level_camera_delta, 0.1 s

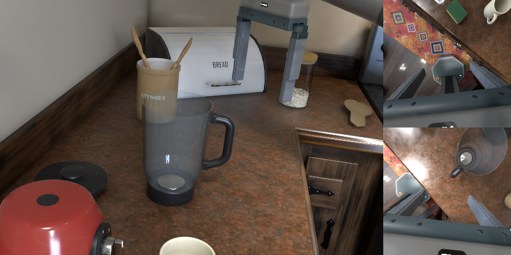R 159 257 818, 0 100 0, -59 0 81, 122. L 344 230 392, 0 100 0, -59 0 81, 128. Camera 510, 4 40 91, 100 -9 0

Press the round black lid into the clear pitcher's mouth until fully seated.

R488498499500502500493 L500500500
